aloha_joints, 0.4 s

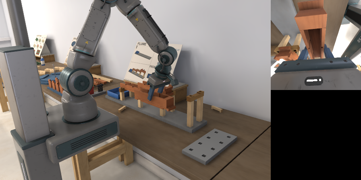R joints 6 23 -31 126 39 55 27, 392 -121 173, 1 40 -92, -100 3 0, 50. Torso joints 577. Base. Camera -329 -837 548, 61 73 -32, 75 -66 -5
[0.100, 0.407, -0.541, 2.206, 0.679, 0.962, 0.466, 0.45, 0.577, 0.000, 0.000, 0.000]

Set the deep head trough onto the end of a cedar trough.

[0.101, 0.490, -0.535, 1.821, 0.622, 1.231, 0.656, 0.34, 0.577, 0.000, 0.000, 0.000]
